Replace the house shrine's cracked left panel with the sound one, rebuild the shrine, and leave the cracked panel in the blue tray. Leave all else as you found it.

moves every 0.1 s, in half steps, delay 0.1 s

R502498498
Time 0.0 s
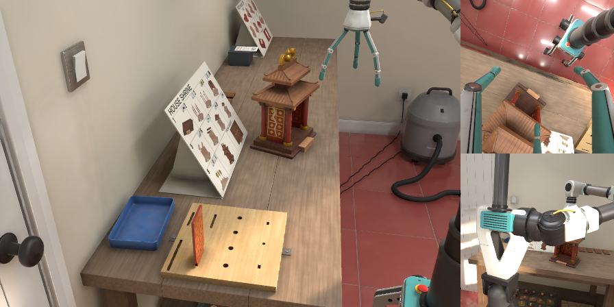C529 R600619593500600500463500407175t500404700i583548700m417548700e669559647

B501503501
B505512504
R500498494 B510524508
B514537513
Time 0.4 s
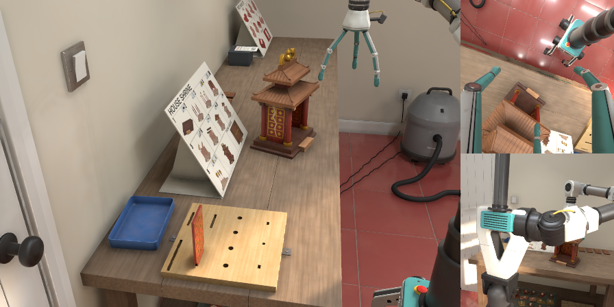C529 R597619590499600499464499407175t500404700i583548700m417548700e664559643

B518548516
B521555519
B523560521
B524562522
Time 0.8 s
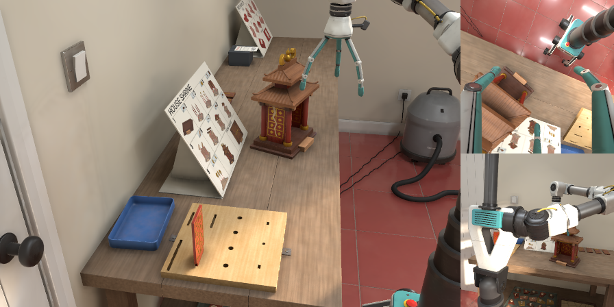C529 R576619566500600500470500405175t500404700i583548700m417548700e640558624

B524561522
B523558521
B521553519
B518545516
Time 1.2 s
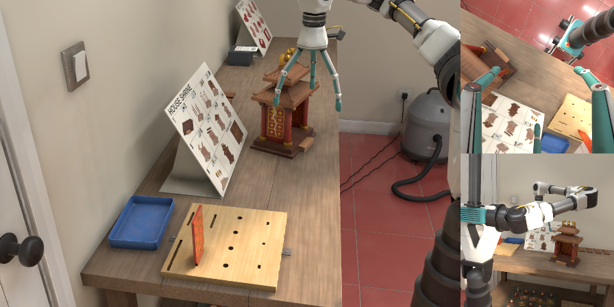C529 R555619540500600500475500403175t500404700i583548700m417548700e617559603

B514535513
B509524509
B504512504
hold
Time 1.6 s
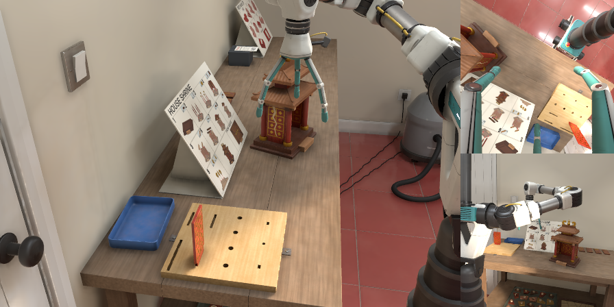C529 R546619528500600500478500402175t500404700i583548700m417548700e608560593

hold
hold
hold
hold
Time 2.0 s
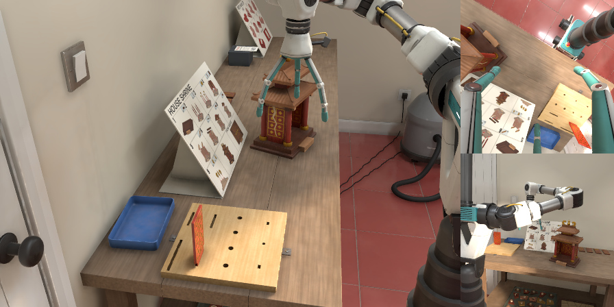C529 R547619530500600499478499403175t500404700i583548700m417548700e608560593

hold
hold
hold
hold
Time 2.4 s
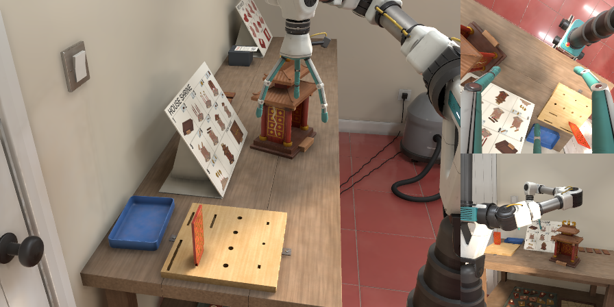C529 R546619529500600500478500402175t500404700i583548700m417548700e607559592

R502484498500496500500t500502500i499499500m501499500
R502468498500490500500t500507500i494497500m506497500
R502442502500480500500t500512500i490494500m510494500
R504420506500472500500t500511500i490495500m510495500
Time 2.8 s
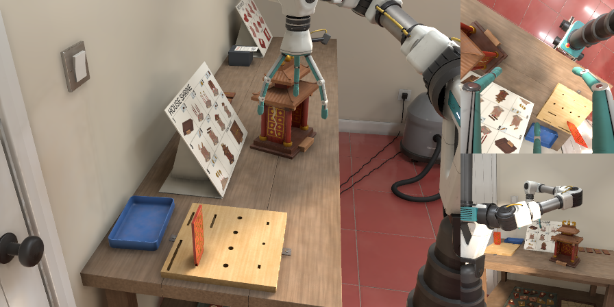C529 R546615529500600499483499401163t500412700i576544700m424544700e607558592

R504400520502464500500t500511500i491495500m509495500
R505390535502460500500t500511500i491495500m509495500
R506394555502456500500t500511500i491494500m509494500e524480500
R509402573500456500500t500511500i491494500m509494500e544474503
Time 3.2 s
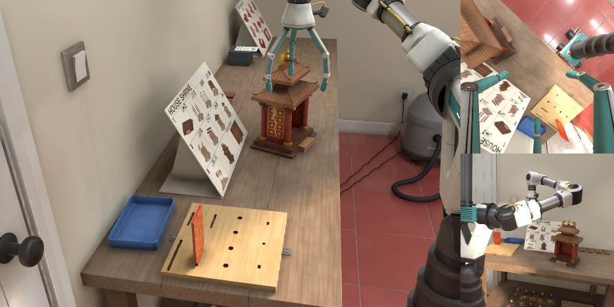C529 R547597535500600500506500400134t500427700i564537700m436537700e608554591

R511422591500456500500t500511500i491494500m509494500e560472505
R514438603500456500500t500511500i490495500m510495500e568476507
R513460613502454500500t500511500i490495500m510495500e559498513
R513474617502454500500t500511500i490495500m510495500e553512516
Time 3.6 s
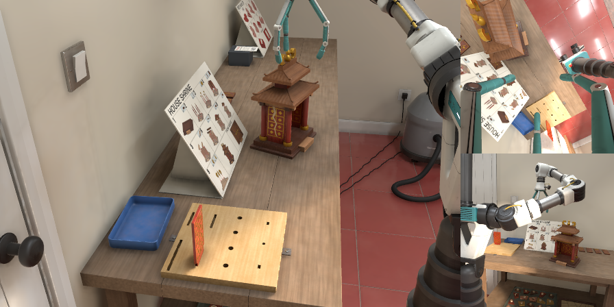C529 R548585553500600499533499405105t500442700i551530700m449530700e619550592

R513488621502454500500t500511500i490494500m510494500e551512514
R513494621502456500500t500512500i490494500m510494500e553506510
R513498621502456500500t500505500i490494500m510494500e550500506
R515498619502456500500t500505500i496497500m504497500e542502505
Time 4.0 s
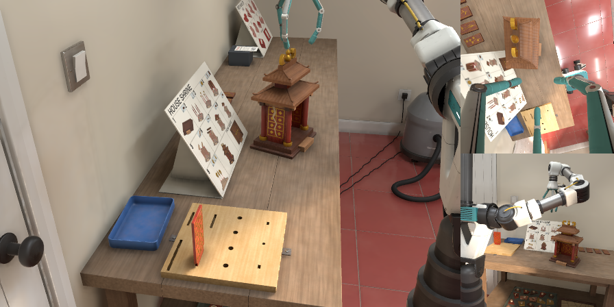C529 R550584574500600499557499418076t500456700i539522700m461522700e627551594

R513498621502454500500t500502500e536500503
R513500619502454500500t500510498i491495498m509495498e526500502
R512506609504458500500t500502500i498499500m502499500
R511512593504464500500
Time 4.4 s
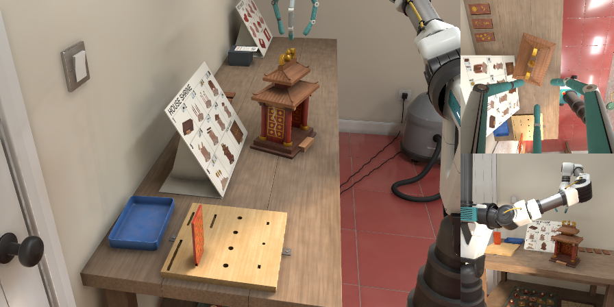C529 R552585596500600499577499436061t500463699i532518699m468518699e632551595

R507522561502472500500
R506526533502480500500
R503520510502488502500
Re504516506
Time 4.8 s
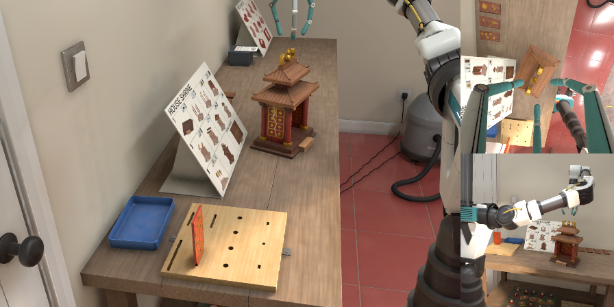C529 R553589605500600499585499447067t500460700i535520700m465520700e633554596

hold
hold
R500498496
R500500496
R498512496e494514506
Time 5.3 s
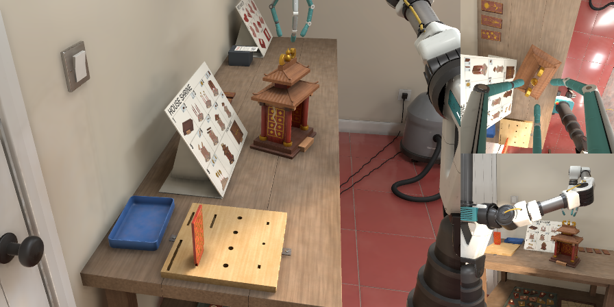C529 R553590605500600500585500448067t500460700i535520700m465520700e634555596

R494528496e493528510
R492558497
R492580497
R496584496
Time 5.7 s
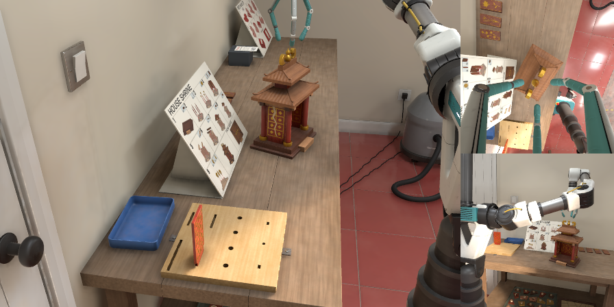C529 R552596605500600500585500448067t500460700i535520700m465520700e634561598

R500574496
R500556496500500500500
R502540496
R502522496
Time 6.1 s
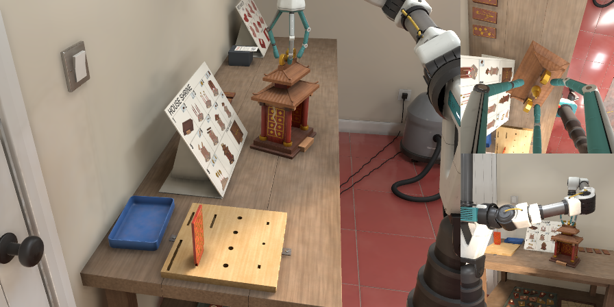C529 R551609605500600500585500448067t500460700i535520700m465520700e635567600

hold
hold
hold
hold
hold
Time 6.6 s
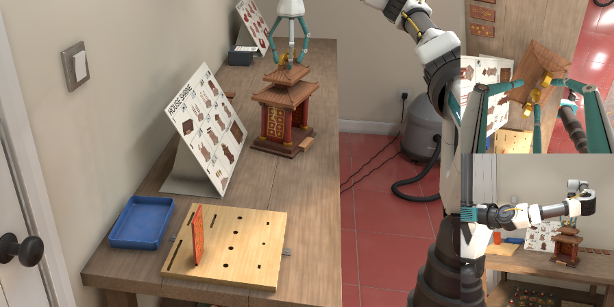C529 R551611604500600500585500448067t500460700i535520700m465520700e636567600

R502496496
R502494494
hold
R502494494
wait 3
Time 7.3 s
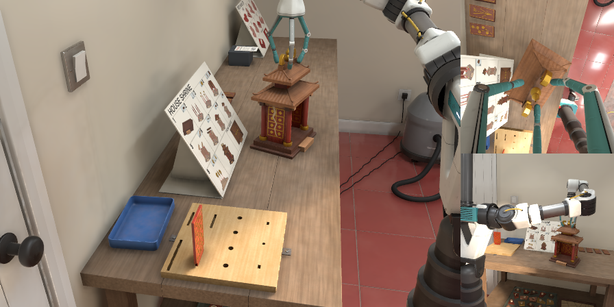C529 R552611604500600500585500448067t500460700i535520700m465520700e636567600

Rt500515500i486492500m514492500
Rt500514500i484491498m516491498
Rt500514500i484491498m516491498
Rt500514499i485491497m515491497
Rt500514499i486492498m514492498
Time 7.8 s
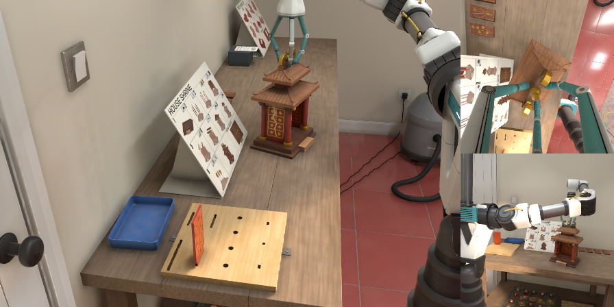C529 R552611604500600500585500448030t500477700i518510698m482510698e636567600

Rt500514498i486492497m514492497
Rt500515497i487489496m513489496
Rt500515497i491489497m509489497
Ri496490498m504489498
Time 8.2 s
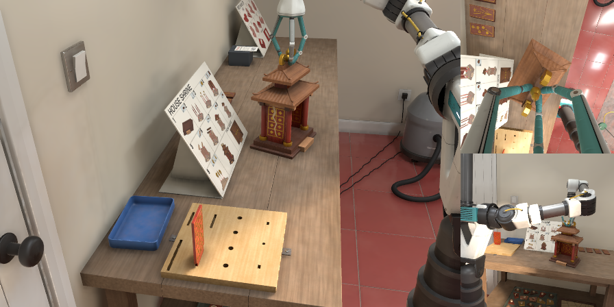C529 R552611604500600500585500448012t500482701i506508697m494508697e636567600

Ri499490498m501490498
Ri500490498m500490498
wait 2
R502486496
R502472496
R502456496
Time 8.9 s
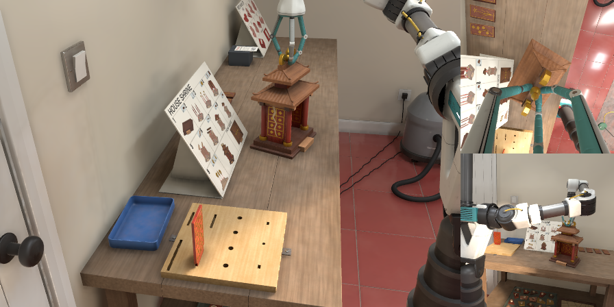C529 R552609604500600500585500448013t500482702i507507698m493507698e636567600

R500448500
R486458529
R469476562e467468489
R455498593
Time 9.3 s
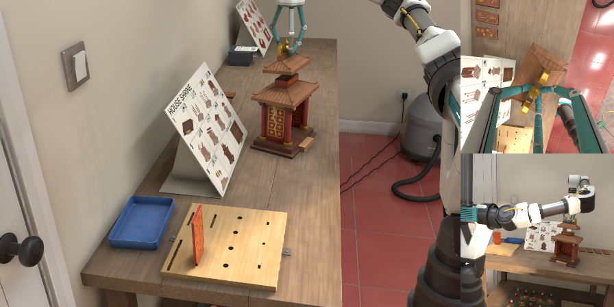C529 R549603608500600500585500448013t500481702i507507698m493507698e632562598

R448508608502500500500
R447514614
R445516614
R447526612
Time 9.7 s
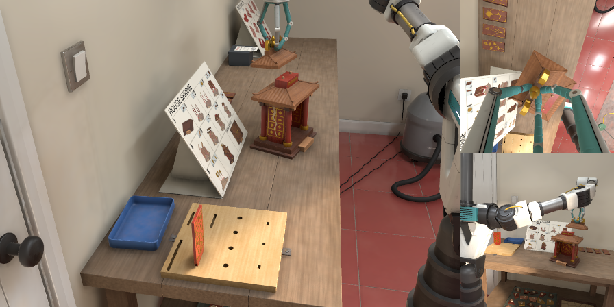C529 R540605628501600499585499448013t500481702i507507698m493507698e619558595

R448538606
R457564591
R467588570
R481610543
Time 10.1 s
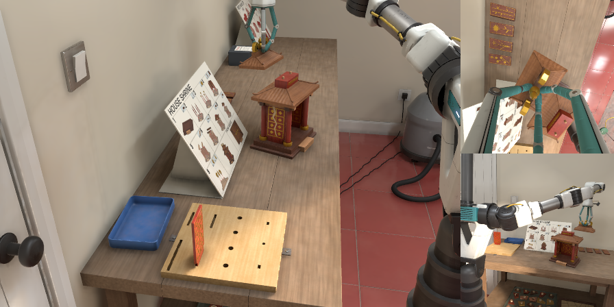C529 R531616645501600499585499448012t500481702i507507698m493507698e601561591

R492620521
R502626506
R504628498
R504628494
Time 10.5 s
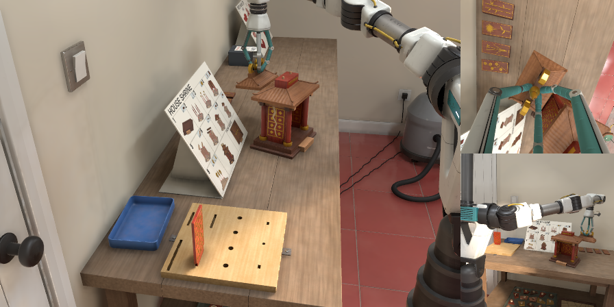C529 R530638649501600500585500448013t500481702i507507698m493507698e602571594

R502626494
R502618494
R502608496
R504584496
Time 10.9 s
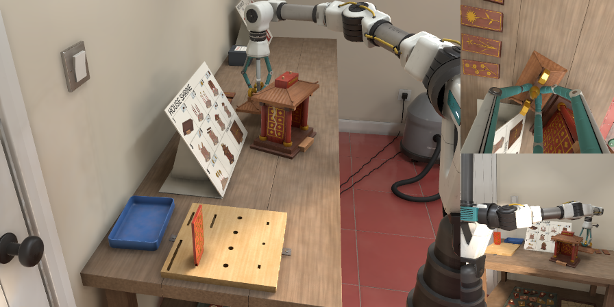C529 R530660649501600500585500448013t500481702i507507698m493507698e604580596

R502558496
R502536494
R502522494500498500500
R502512494
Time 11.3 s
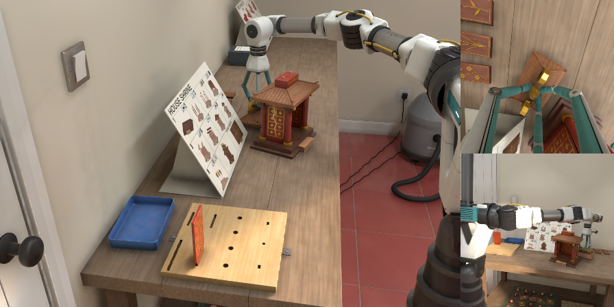C529 R530670649500600500585500448013t500481702i507507698m493507698e603584596

hold
hold
hold
Rt500487500i511506500m490506500
Rt500485500i513507501m488507500
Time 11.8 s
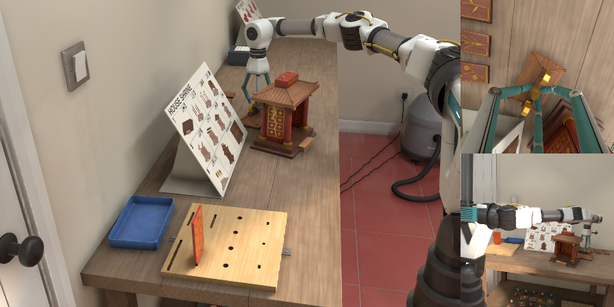C529 R530670649500600500586500448013t500481702i507507698m493507698e603585596

R504496496t500484501i513508501m488507500
R504498496t500485500i515509502m485508502
Rt500487499i517508502m482508502
Rt500488498i517507501m482508501
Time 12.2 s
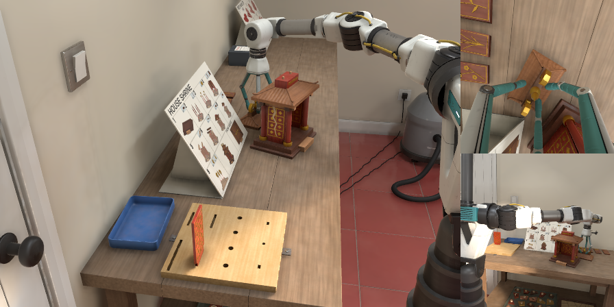C529 R530671649500600500586500448056t500459702i526518700m475517699e603585596

Rt500491498i515506499m484507500
hold
hold
hold
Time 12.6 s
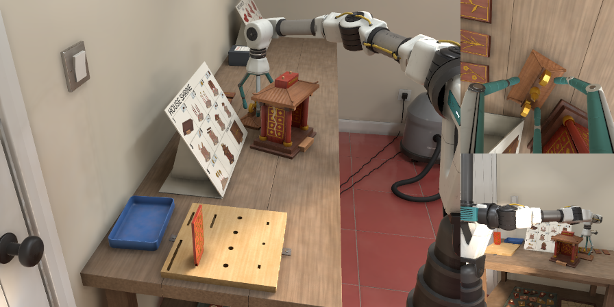C529 R530671649500600500586500448089t500448700i544525699m456525700e603585596

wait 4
R504494494
hold
hold
hold
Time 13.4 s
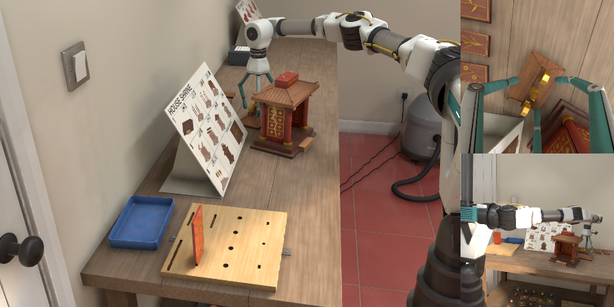C529 R530671649500600500586500448090t500448700i545526699m455526700e603585596

hold
R502480494
R502460494
R504430496
R504406496
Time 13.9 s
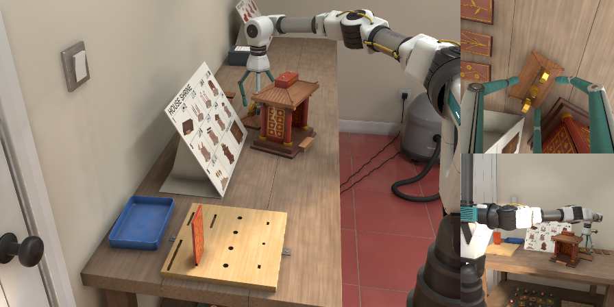C529 R530665649500600500586500448090t500448700i545526699m455526700e604582596

R504384494
R504372494
R505366490
R507368484
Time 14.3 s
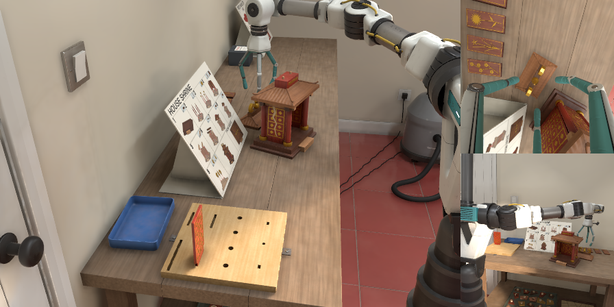C529 R531645649500600500586500448090t500448700i545526699m455526700e605574596

R517380463
R531394440
R544414417e577468514
R552430402
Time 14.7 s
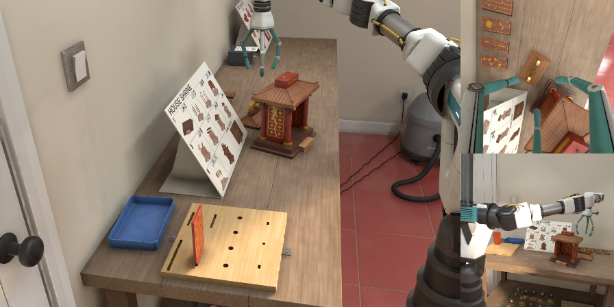C529 R534626640500600501586501448090t500448700i545526699m455526700e613567597

R554442392
R555446388
R555446388
R553448390
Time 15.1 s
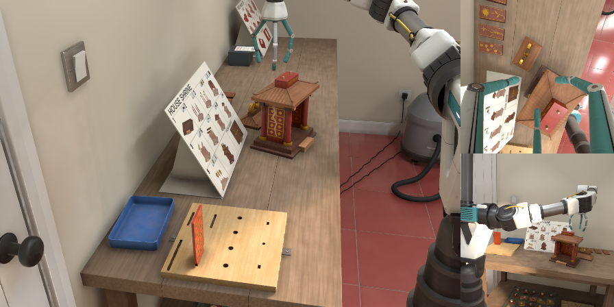C529 R543616622500600501586501448090t500448700i545526699m455526700e628567599

R550454393
R547464403
R536488426
R521510455
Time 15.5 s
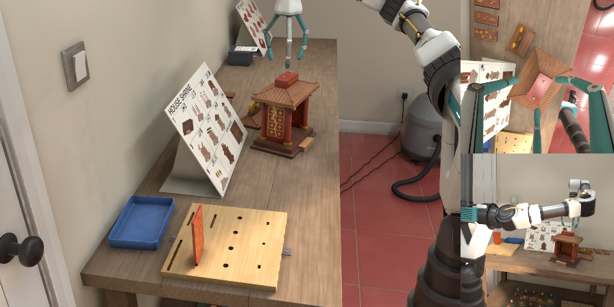C529 R552610606500600501586501448090t500448700i545526699m455526700e635569600

R510518479
hold
hold
hold
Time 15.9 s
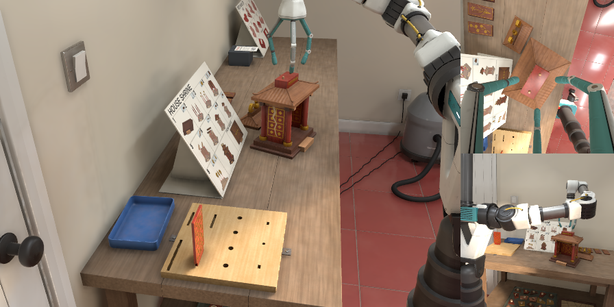C529 R553612603500600500586500448090t500448700i545526699m455526700e636571601

hold
hold
R500498498
hold
hold
R500498498
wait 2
R502512498500502502500
